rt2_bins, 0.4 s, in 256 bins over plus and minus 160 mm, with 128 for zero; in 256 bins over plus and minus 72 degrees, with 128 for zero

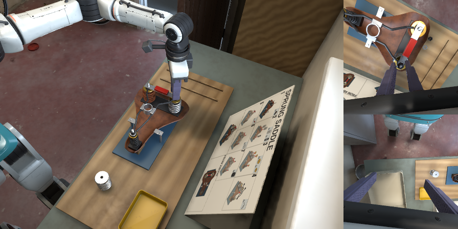R 342 -6 389, 0 0 -100, 0 100 0, 128. L 405 586 167, 0 0 -100, -71 70 0, 24. Base. Camera 746 100 870, -34 47 -81, 79 61 2

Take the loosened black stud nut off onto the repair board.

0 128 128 128 128 128 128 0 128 128 128 129 128 39 207 128 128 128
